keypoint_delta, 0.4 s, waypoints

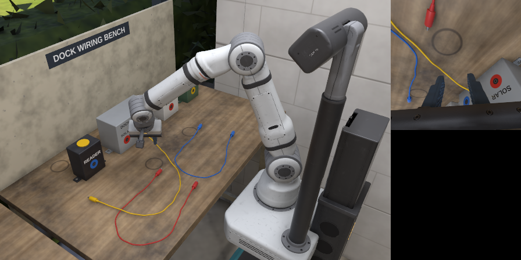R -180 781 1014, -1 91 42, -100 -1 -2, 38. Camera 1761, 0 58 81, 100 1 0

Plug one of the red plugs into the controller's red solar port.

R505525415542501459554502514
